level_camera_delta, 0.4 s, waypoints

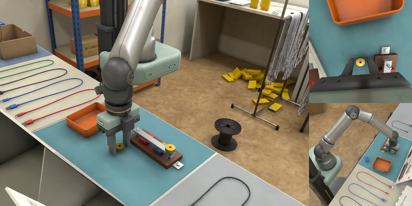R -70 521 613, 1 100 0, 69 0 72, 40. Base. Camera 1337, 3 52 85, 100 -5 0

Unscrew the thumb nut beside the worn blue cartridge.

R500475500500520500503 B500500500
